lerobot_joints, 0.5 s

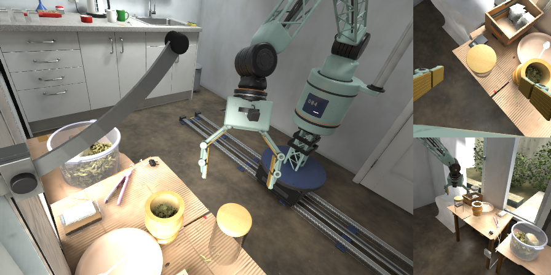R joints -5 58 76 34 32 -62, 1062 185 247, 27 32 -91, 64 -76 -7, 176. Torso joints 123. Base. Camera 1472 426 698, -60 -57 -56, -75 65 14
{"j1.pos": -4.7, "j2.pos": 58.4, "j3.pos": 76.3, "j4.pos": 34.0, "j5.pos": 31.7, "j6.pos": -61.6, "grip.pos": 100, "t1.pos": 123.3, "forward.pos": 0.0, "left.pos": 0.0, "turn_left.pos": 0.0}

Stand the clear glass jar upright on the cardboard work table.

{"j1.pos": -6.1, "j2.pos": 59.3, "j3.pos": 75.6, "j4.pos": 32.6, "j5.pos": 29.0, "j6.pos": -64.7, "grip.pos": 100, "t1.pos": 123.4, "forward.pos": 0.0, "left.pos": -0.1, "turn_left.pos": 0.0}
